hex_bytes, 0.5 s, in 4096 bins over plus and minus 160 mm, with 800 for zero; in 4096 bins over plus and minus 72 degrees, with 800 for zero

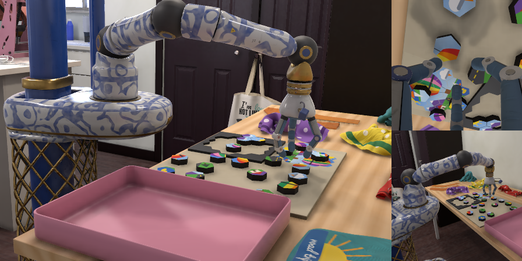R 263 325 1114, 1 100 1, -84 0 55, 51, tips 0 -34 147, 29 17 147, -29 17 147. Base. Camera 382, 1 24 97, 100 -3 0

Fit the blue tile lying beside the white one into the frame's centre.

8C56EA8707F8803707A3C800800800800800800800800800800800800
